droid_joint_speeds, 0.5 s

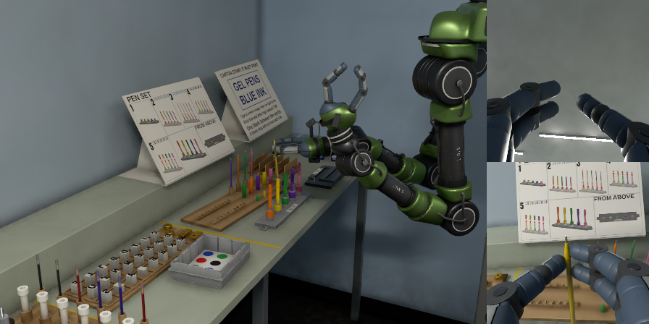R joints -56 12 110 -25 -40 115, 544 198 1077, 99 -1 -11, -1 -100 1, 3, tips 0 -10 146, 12 10 147, -12 10 147. L joints 39 -17 142 -18 29 42, 277 388 1348, -22 2 98, 95 23 21, 16, tips 0 17 145, 12 -16 146, -12 -16 147. Torso joints 575. Base. Camera -95 1711 1545, 42 -85 -30, -90 -44 0

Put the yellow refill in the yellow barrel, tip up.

[-0.04, -0.15, -0.26, -0.60, 0.44, 0.52, 1.00, 0.000, 0.000, 0.000, 0.000, 0.000, 0.000, 0.000, 0.000, 0.000, 0.00, 0.00, 0.00, 0.00, 0.00, 0.00, 0.87, 0.000, 0.000, 0.000, 0.000, 0.000, 0.000, 0.000, 0.000, 0.000, 0.000, 0.000, 0.000, 0.000]
